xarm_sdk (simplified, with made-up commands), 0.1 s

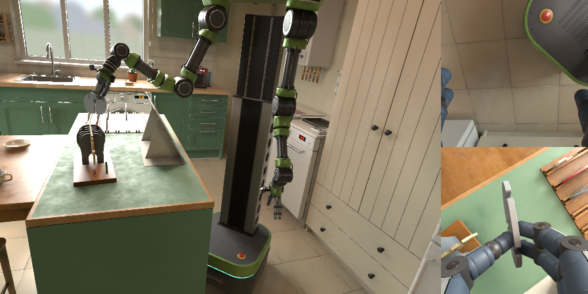R 500 -585 1141, 1 -44 -90, -95 -30 14, 0, tips 0 -8 144, 12 9 146, -12 9 146. L 145 266 628, 8 5 -100, -82 -56 -10, 126, tips 0 75 145, 12 -74 147, -12 -74 147. Base. Camera 1456 514 1427, -86 -39 -34, -44 89 9
right.set_servo_cartesian([500.1, -585.5, 1140.7, 171.4, -24.5, -69.1])
right.set_gripper_position(0)
right.move_thumb(0.0, -7.8, 144.2)
right.move_index(11.5, 9.0, 145.9)
right.move_middle(-11.5, 8.6, 146.2)
left.set_servo_cartesian([144.8, 265.7, 628.4, -174.5, 0.1, -55.6])
left.set_gripper_position(850)
left.move_thumb(0.0, 75.2, 145.4)
left.move_index(11.5, -74.1, 146.5)
left.move_middle(-11.5, -74.1, 146.5)
base.move(0.0, 0.0, 0.0)

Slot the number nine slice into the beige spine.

right.set_servo_cartesian([548.0, -541.5, 1154.7, 171.7, -24.1, -57.1])
right.move_thumb(0.0, 13.6, 132.3)
right.move_index(11.5, -9.5, 136.8)
right.move_middle(-11.5, -10.8, 136.8)
left.set_servo_cartesian([144.7, 265.7, 628.4, -174.5, 0.0, -55.6])
base.move(-0.1, -0.1, 0.0)
